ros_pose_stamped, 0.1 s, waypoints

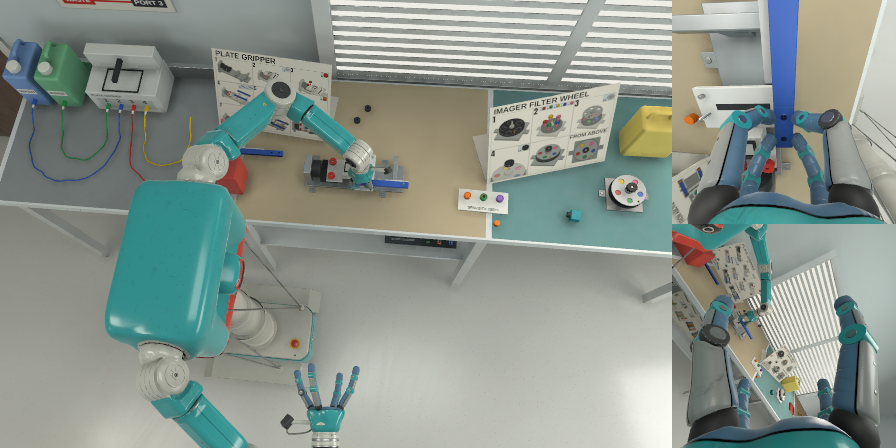R 420 -233 531, -10 99 -7, 92 12 36, 126, tips 0 -73 123, 72 0 123, 0 72 123, -72 0 123. L 439 427 105, 5 2 -100, 69 -72 2, 25, tips 0 19 122, 19 0 123, 0 -19 122, -20 0 122. Base. Camera 529 -316 1814, -9 32 -94, 99 10 -6
right_pose: {position: {x: 0.4204, y: -0.2332, z: 0.5313}, orientation: {x: -0.382, y: -0.626, z: -0.542, w: 0.411}}
right_gripper: {position: 0.1261}
right_thumb: {thumb_x: 0.0000, thumb_y: -0.0726, thumb_z: 0.1232}
right_index: {index_x: 0.0724, index_y: 0.0000, index_z: 0.1233}
right_middle: {middle_x: 0.0000, middle_y: 0.0724, middle_z: 0.1233}
right_ring: {ring_x: -0.0724, ring_y: 0.0000, ring_z: 0.1233}
left_pose: {position: {x: 0.4391, y: 0.4268, z: 0.1046}, orientation: {x: -0.927, y: -0.374, z: -0.028, w: 0.002}}
left_gripper: {position: 0.0246}
left_thumb: {thumb_x: 0.0000, thumb_y: 0.0188, thumb_z: 0.1221}
left_index: {index_x: 0.0193, index_y: 0.0000, index_z: 0.1226}
left_middle: {middle_x: 0.0000, middle_y: -0.0192, middle_z: 0.1220}
left_ring: {ring_x: -0.0198, ring_y: 0.0000, ring_z: 0.1220}
base: {forward: 0.0000, left: 0.0000, turn_left: 0.000}

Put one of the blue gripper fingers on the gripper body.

right_pose: {position: {x: 0.4197, y: -0.2331, z: 0.5315}, orientation: {x: -0.382, y: -0.626, z: -0.542, w: 0.411}}
left_pose: {position: {x: 0.4451, y: 0.4316, z: 0.0972}, orientation: {x: -0.925, y: -0.378, z: -0.017, w: -0.001}}
left_gripper: {position: 0.0099}
left_thumb: {thumb_x: 0.0000, thumb_y: -0.0047, thumb_z: 0.1077}
left_index: {index_x: -0.0147, index_y: -0.0010, index_z: 0.0986}
left_middle: {middle_x: -0.0010, middle_y: 0.0128, middle_z: 0.1000}
left_ring: {ring_x: 0.0122, ring_y: -0.0010, ring_z: 0.1000}
base: {forward: 0.0008, left: 0.0000, turn_left: 0.000}
